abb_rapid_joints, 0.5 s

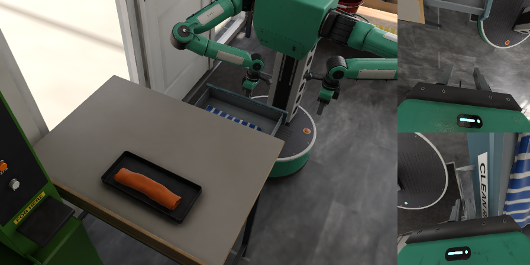R joints 82 17 -120 133 -130 78 28, 323 -41 715, 21 2 -98, 97 13 21, 12. L joints 117 78 -115 139 -86 86 -24, 374 329 910, 1 0 -100, -99 -10 -1, 50. Torso joints 542. Base. Camera 1532 536 1941, -54 -39 -75, -59 81 0
T_ROB_R: MoveAbsJ [81.9,17.2,-120.0,133.2,-130.0,78.3,27.9], vmax, fine, tool0;
T_ROB_R: g_MoveTo 11.8;
T_ROB_L: MoveAbsJ [116.8,77.5,-115.4,138.5,-86.0,86.0,-24.4], vmax, fine, tool0;
T_ROB_L: g_MoveTo 49.7;
Set_torso [542.3];
Set_base [0.0,0.0,0.0];

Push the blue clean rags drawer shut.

T_ROB_R: MoveAbsJ [83.8,17.6,-120.5,129.5,-133.2,76.9,25.8], vmax, fine, tool0;
T_ROB_R: g_MoveTo 0.0;
T_ROB_L: MoveAbsJ [116.8,77.4,-115.4,138.4,-85.9,86.1,-24.4], vmax, fine, tool0;
